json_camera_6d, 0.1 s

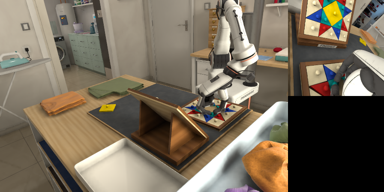R 309 85 944, 10 91 40, -99 7 10, 1, tips 25 49 154, 26 80 157, 9 63 94, -14 59 84, -31 58 76. Base. Camera 510, -10 -91 -40
{"arm": {"position": [0.309, 0.085, 0.944], "rotation": [-0.061, 0.406, -0.912, -0.993, 0.071, 0.098], "gripper": 0.001, "thumb": [0.025, 0.049, 0.154], "index": [0.026, 0.080, 0.157], "middle": [0.009, 0.063, 0.094], "ring": [-0.014, 0.059, 0.084], "little": [-0.031, 0.058, 0.076]}, "base": [0.000, 0.000, 0.000]}

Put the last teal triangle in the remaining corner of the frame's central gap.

{"arm": {"position": [0.309, 0.085, 0.944], "rotation": [-0.061, 0.406, -0.912, -0.993, 0.072, 0.098], "gripper": 0.004, "thumb": [0.024, 0.046, 0.155], "index": [0.026, 0.082, 0.157], "middle": [0.009, 0.063, 0.094], "ring": [-0.014, 0.058, 0.084], "little": [-0.030, 0.058, 0.077]}, "base": [0.000, 0.000, 0.000]}
